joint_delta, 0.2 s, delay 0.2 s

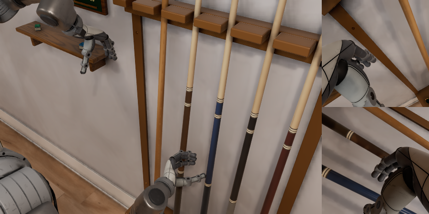R joints -8 43 -20 124 -25 -32 -22, 570 -364 826, 84 -52 -18, 52 85 -2, 57, tips 13 14 134, 25 87 136, 6 88 135, -11 88 131. L joints 108 45 -61 104 -100 99 -99, 521 -5 1133, 0 0 -100, -100 0 0, 104, tips 9 10 133, 25 -112 135, 6 -113 135, -11 -113 131. Torso joints 613. Camera -60 -709 1625, 63 49 -60, 61 -79 -1

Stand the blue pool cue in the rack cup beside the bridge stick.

R516488485489473511483500t500500500i500500500m500500500r500500500 L500500500500500500500500
